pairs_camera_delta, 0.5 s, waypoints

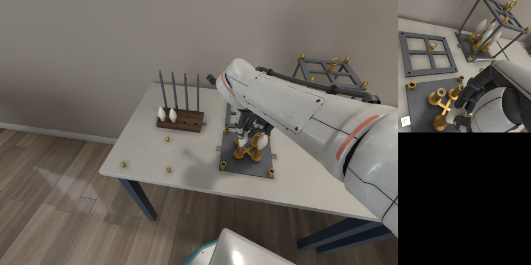R 166 2 652, -8 68 73, 82 -37 43, 12, tips 21 51 176, 34 82 178, 8 86 178, -14 60 80, -31 60 72. Base. Head 27 49. Camera 1487, 0 -65 -76

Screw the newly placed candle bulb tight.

position x=-1 y=+0 z=+1 rotation rx=-1.2 ry=+40.9 rz=+47.8 grip=-12 thumb thumb_x=+2 thumb_y=+12 thumb_z=-4 index index_x=-2 index_y=-7 index_z=-2 middle middle_x=+0 middle_y=-7 middle_z=-2 ring ring_x=+0 ring_y=+0 ring_z=+0 little little_x=+1 little_y=+0 little_z=+0
